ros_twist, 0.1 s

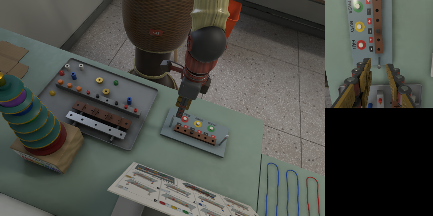R 641 115 160, -1 0 -100, 96 -26 -1, 28. Base. Camera 1016 -1 743, -53 8 -84, -6 99 13

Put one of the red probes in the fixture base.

twist: {linear: {x: -0.063, y: -0.211, z: -0.032}, angular: {x: 0.01, y: -0.02, z: -0.03}}
gripper: {position: 0.028}
cmd_vel: {linear: {x: 0.000, y: 0.000}, angular: {z: 0.00}}
